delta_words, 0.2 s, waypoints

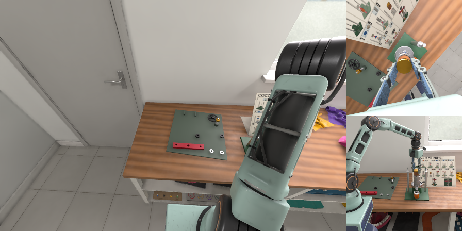R 543 514 441, 2 100 1, 72 -1 -69, 45. Base. Camera 737, 0 71 70, 100 0 0

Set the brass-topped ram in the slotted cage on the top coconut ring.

R down 11 close 5 B500500500
